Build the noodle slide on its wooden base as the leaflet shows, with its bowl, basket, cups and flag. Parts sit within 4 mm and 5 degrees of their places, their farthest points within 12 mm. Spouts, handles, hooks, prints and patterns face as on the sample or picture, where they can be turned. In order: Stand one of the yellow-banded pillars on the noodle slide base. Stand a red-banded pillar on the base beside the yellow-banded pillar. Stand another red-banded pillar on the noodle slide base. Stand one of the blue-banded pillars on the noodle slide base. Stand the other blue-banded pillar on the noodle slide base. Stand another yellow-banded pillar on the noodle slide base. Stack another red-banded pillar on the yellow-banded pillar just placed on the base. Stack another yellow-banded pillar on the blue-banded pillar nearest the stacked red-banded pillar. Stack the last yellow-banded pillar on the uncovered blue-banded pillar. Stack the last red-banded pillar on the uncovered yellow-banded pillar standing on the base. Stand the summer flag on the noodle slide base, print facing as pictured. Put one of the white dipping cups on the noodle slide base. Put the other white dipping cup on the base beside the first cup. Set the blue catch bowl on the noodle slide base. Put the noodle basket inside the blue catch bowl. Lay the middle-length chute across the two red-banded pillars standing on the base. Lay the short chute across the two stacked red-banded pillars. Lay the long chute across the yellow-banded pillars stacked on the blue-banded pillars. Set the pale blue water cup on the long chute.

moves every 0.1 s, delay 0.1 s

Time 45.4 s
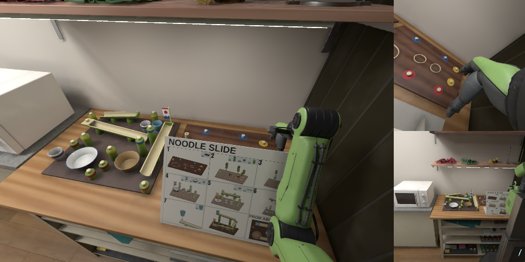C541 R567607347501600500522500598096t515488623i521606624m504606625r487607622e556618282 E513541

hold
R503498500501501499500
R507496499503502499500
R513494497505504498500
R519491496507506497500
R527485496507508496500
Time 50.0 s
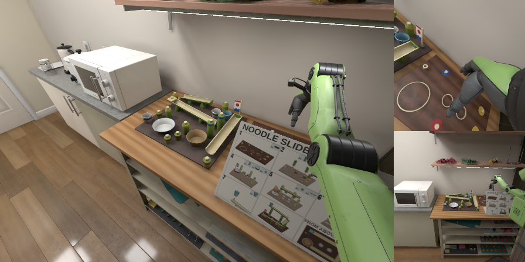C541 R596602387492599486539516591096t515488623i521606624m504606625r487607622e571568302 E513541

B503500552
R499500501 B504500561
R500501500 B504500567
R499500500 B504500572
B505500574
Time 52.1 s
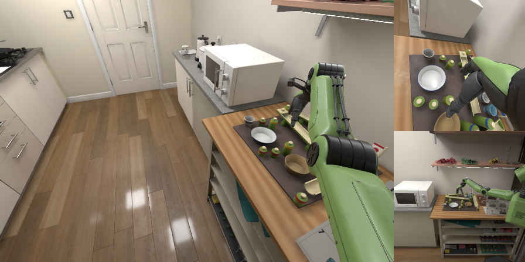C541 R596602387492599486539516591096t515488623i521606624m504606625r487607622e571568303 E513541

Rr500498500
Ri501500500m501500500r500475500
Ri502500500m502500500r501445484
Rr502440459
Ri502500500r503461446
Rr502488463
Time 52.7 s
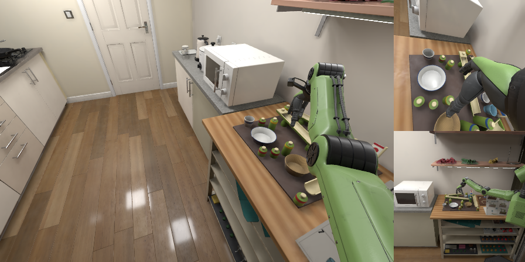C541 R596602387492599486539516591096t515488623i523606624m506606625r489542584e571568303 E513541

Rr501498483
Rr500500495
R501500499t500505501i500492501m500495500r500499497
R506500496501502499500t500512501i500485501m500488500
R512503491503504498500i500486501m500488500
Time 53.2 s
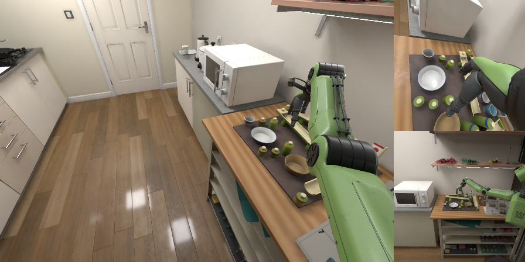C541 R598602386493599487540515590091t515493624i524597626m506601625r490540566e571570303 E513541

R515516487504505497500t500513500i500489500m500488500
R515528485504505497500t500513500i500489500m500488500
R509537488505504497500t500514500i500489500m500488500
R503539492505502496500t500506500i500496500m500488500
R500534495505500497500t500505500i500496500m501495500
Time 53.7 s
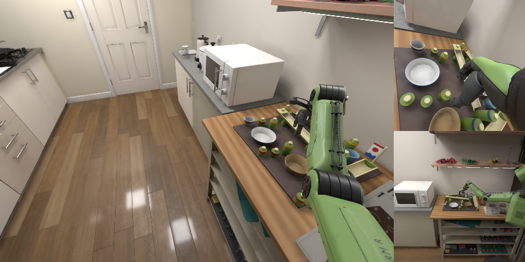C541 R603615381497600495547505588056t515511624i524581626m506584625r490540566e573588297 E513541

R499524497504500498500t500503500m501496500
R499513499t500499500i500499500m500499500
Rt500511499i499494499m500493499r500500499
Rt500501500i500499500m500499500r499500500
Rt501511499i500494499m500495499r500500499
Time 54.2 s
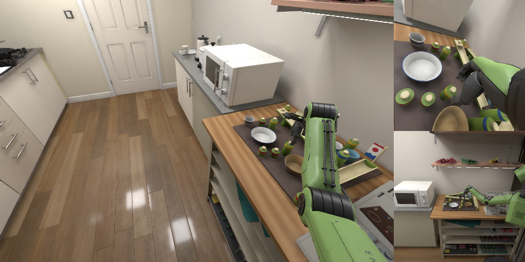C541 R603624380500600500548500588044t515517624i523576625m506576625r490540566e573599291 E513541

R500502500t500497500i500502500m500503500r500500501
R500510500i500502500
R500517500
R500519500
R500518500
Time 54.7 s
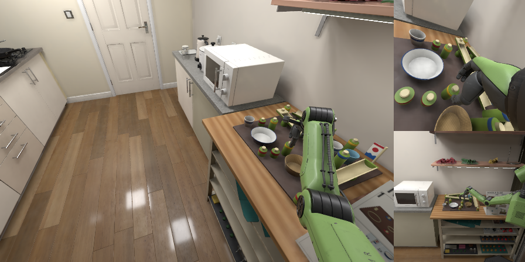C541 R603630380500600500548500588047t515516624i524578625m506578625r490540566e572601290 E513541

R500514500
R500510500
R500506500
hold
hold
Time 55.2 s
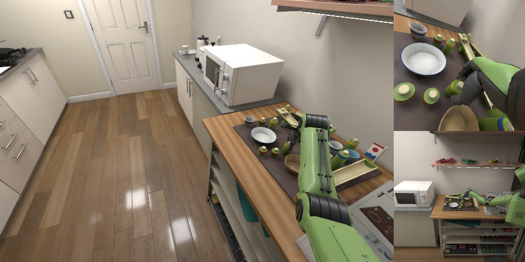C541 R603635380500600500548500588047t515516624i524578625m506578625r490540566e572602290 E513541

Rt500501500i500499500
Rt500509500i500491500m500491500
Rt500512500i500488500m500489500
Rt500511500i500488500m500489500
Rt500499500i500500499m500501500
Rt501506498i499498499m500500499r500500498
Rt502515496i499495498m500497498r500500497
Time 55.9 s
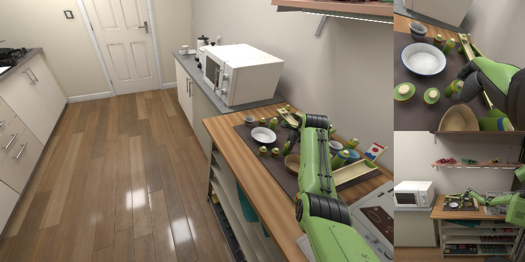C541 R603635380500600500548500588031t515523625i524569626m506568625r490540566e572603290 E513541

Rt502518495i499491498m499493497
Rr500500497
Rt501516496i499488497m500491498r500500497
Rm500492498
Rr500500497
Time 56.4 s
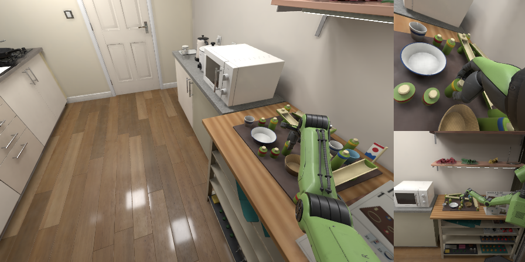C541 R603635380500600500548500588028t515526623i524569625m506568624r490540562e572603290 E513541

Rt502517496
Rt501511498i499493499m500496499r500501497
Rr500501497
R499495500
R499488500t502512497r500501498
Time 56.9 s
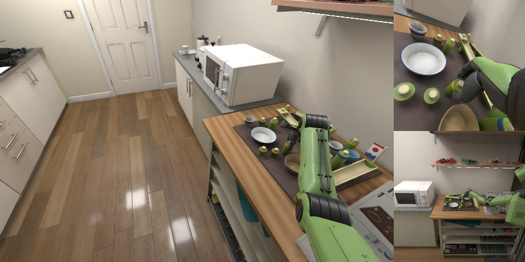C541 R603635380500600500548500588029t515525624i524569625m506568625r490541557e572602290 E513541

R500482500500499499500
R501478501
R501482502500499499500i498492498r500502499
R500492501
hold
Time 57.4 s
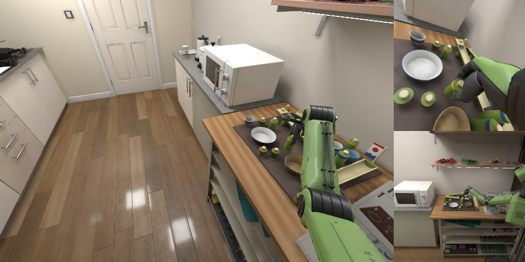C541 R604626380501600500546499589029t515525624i524569626m506568625r490542556e573600291 E513541

hold
R500499500
R500495500e500495500
R500488500e500487500
R500480500e500480500
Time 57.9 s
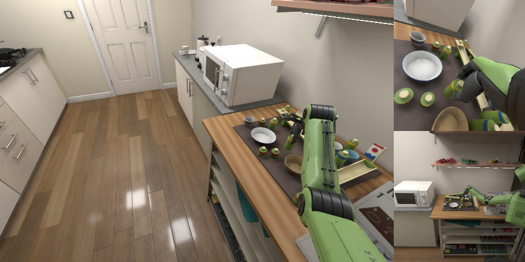C541 R604626380501600500546500589029t515525624i523569625m506568625r490544555e573600291 E513541

R499475500e500477501
R499472500e500476501
R500475500e500477501
R500478500e500478500
R500479500e500479500
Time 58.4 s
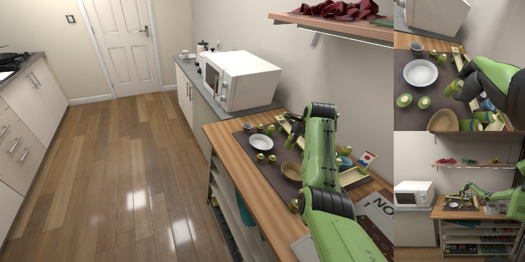C541 R604624380501600500546500589029t515525624i523569625m506568625r490544555e573599292 E513541

R500480500e500480500
R499481500e500480500
R499485500e499481499
R500492500e499488499
hold
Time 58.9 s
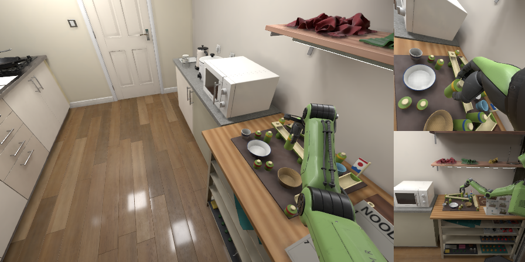C541 R603626380501600500546500589029t515525624i523569625m506568625r490544555e573600292 E513541

hold
R500499500
hold
hold
E490500
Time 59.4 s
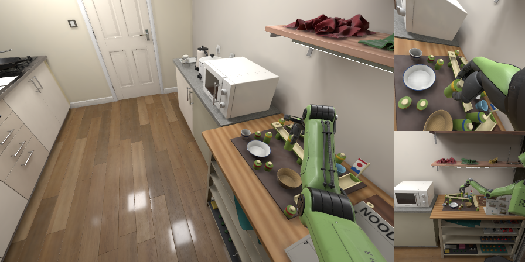C541 R604626380501600500546500589029t515525624i523569625m506568625r490544555e573599291 E513541

Rt500511497 E466499
E433498
E401498
E376497
E362497
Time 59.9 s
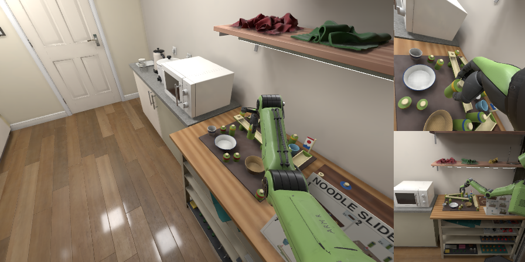C541 R540626408501600500510500599029t514525624i523569625m506568625r490544555e544600313 E491540

E360497
E372497
E396497
E429498
hold
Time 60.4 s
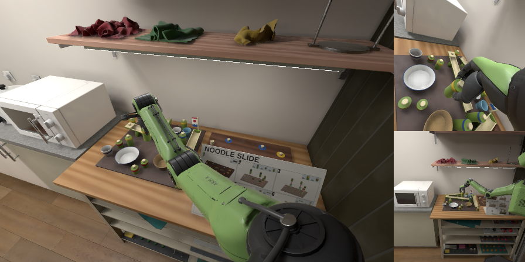C540 R424626395501600501448500586029t514525624i523569625m506568625r490544555e483600322 E454539

hold
hold
Rt502512497
hold
hold
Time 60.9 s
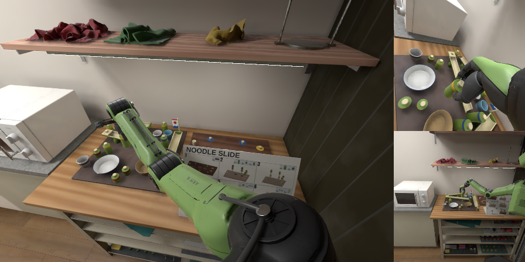C540 R414627390500600501444500583029t515525624i523569625m506568625r490544555e478600321 E451539

hold
R513498500500504500500
R528496500500508500500
R541494499500511500500
R549492499500514500500
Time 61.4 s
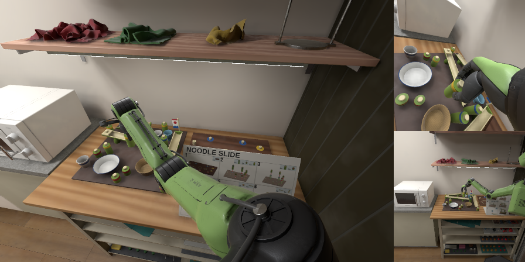C540 R425625391500600501453499588029t515525624i523569625m506568625r490544555e485606322 E451539

R552492499499517500500t502513497i499491498m500495498
R552493500499518500500t502516497i499490498m500494498
R550493501499518500500t502518495i499489497m500493497
R548493501499518499500t502518496
R547494502499519499500t502519495i499488497m500491498
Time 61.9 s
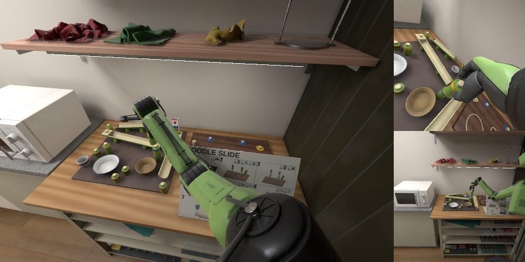C540 R452621391500600500484500599028t515525624i524569625m506568624r490544555e503613325 E451539

R545495502499519499500m500492498
R544495504500518499500
R545495505502518499500
R546497507505517499500t502513497i498491498m499495498
R545497510509515499500
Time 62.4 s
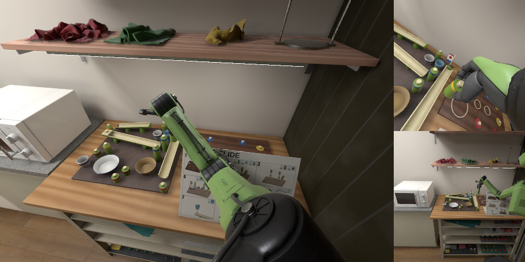C540 R477619394501600503519496598028t515525624i524568625m506567625r490544555e520612328 E451539

R542498512513511500500
R539499513516507500500
R534500514518502499500
R530501515518497498500
R526502516517494497500
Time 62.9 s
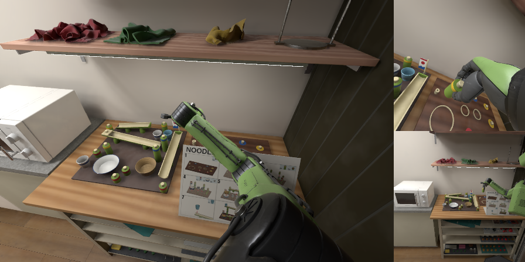C540 R495618402503595530529471591028t515525624i524569626m506567625r490544555e541611327 E451539

R523503516515491497500
R520505516513488496500
R518507516510486495500
R516509515507485495500
R515511513504484495500t501514497
